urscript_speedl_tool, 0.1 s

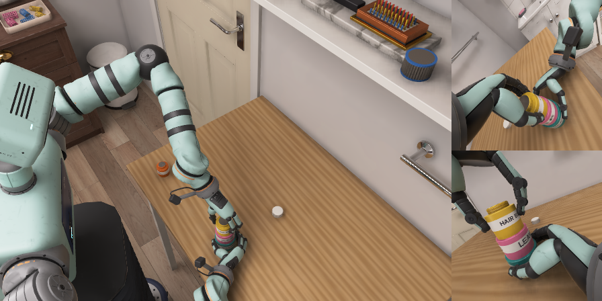R -46 1042 570, -33 37 87, 94 0 35, 52, tips 15 8 105, 18 72 105, 4 73 106. L -47 961 567, 0 100 0, -83 0 55, 41, tips 16 -12 104, 18 -65 105, 3 -65 105. Base. Camera 1062, -3 76 65, 100 4 0

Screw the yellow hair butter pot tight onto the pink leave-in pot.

speedl(in_tool([0.000, 0.000, 0.000, 0.00, 0.00, 0.00]), a=5) # right
rq_move(137) # right
set_thumb([0.000, 0.000, 0.000]) # right
set_index([0.000, 0.000, 0.000]) # right
set_middle([0.000, 0.000, 0.000]) # right
speedl(in_tool([-0.002, -0.001, -0.047, -0.01, 0.00, -0.44]), a=5) # left
rq_move(119) # left
set_thumb([0.000, 0.020, 0.001]) # left
set_index([0.002, -0.022, 0.000]) # left
set_middle([0.000, -0.010, 0.001]) # left
set_base([0.000, 0.000, 0.00])
